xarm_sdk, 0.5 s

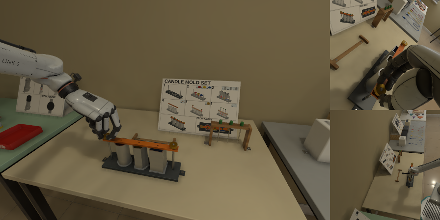R 463 128 147, 1 1 -100, 43 -90 0, 15, tips 13 48 175, 34 86 177, 8 82 175, -14 61 79, -31 59 72. Base. Camera 157 -332 495, 77 46 -44, 51 -86 -2
arm.set_servo_cartesian([462.9, 127.9, 146.9, -179.8, -0.7, 25.2])
arm.set_gripper_position(92)
arm.move_thumb(12.7, 48.2, 174.8)
arm.move_index(34.4, 86.3, 177.4)
arm.move_middle(8.1, 82.2, 174.9)
arm.move_ring(-14.0, 61.2, 79.4)
arm.move_little(-31.2, 59.4, 71.8)
base.move(0.0, 0.0, 0.0)

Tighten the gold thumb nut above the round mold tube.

arm.set_servo_cartesian([464.3, 130.3, 146.5, -179.6, 0.5, -2.0])
arm.set_gripper_position(0)
arm.move_thumb(24.0, 78.0, 164.9)
arm.move_index(30.9, 69.4, 172.6)
arm.move_middle(8.2, 73.1, 171.5)
arm.move_ring(-14.1, 61.5, 79.1)
arm.move_little(-30.7, 59.4, 71.7)
base.move(0.0, 0.1, 0.0)
